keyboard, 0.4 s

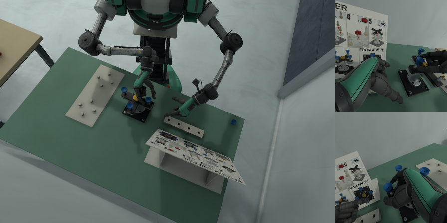R -34 836 401, 42 62 -67, -85 0 -53, 28, tips 15 17 125, 15 76 126, 7 43 74, -10 40 66, -21 39 59. L 76 879 378, -72 63 28, 36 0 93, 69, tips 15 12 123, 15 -101 125, 7 -44 74, -9 -40 66, -21 -39 59. Base. Camera 1004, 7 92 37, 100 -8 0

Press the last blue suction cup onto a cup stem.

R> a29 r54 w14 q6 L> d67 f10 s14 q13 x24 thumb 0 -17 1 index 0 14 1
